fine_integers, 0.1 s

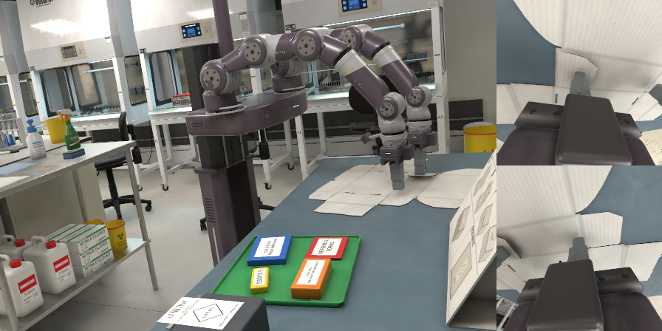R 567 -97 33, 0 6 -100, 1 -100 -6, 0. L 565 82 23, 1 -13 -99, 3 -99 13, 0. Base. Camera 1085 -1358 461, -62 75 -23, 78 60 -14
56703,-9725,3318,-30847,-209,15,0,56540,8203,2259,30079,462,47,0,0,0,0

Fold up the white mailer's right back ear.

56707,-15693,3643,-31507,-197,117,43,56454,8098,1863,30069,459,88,81,-11,-9,-1
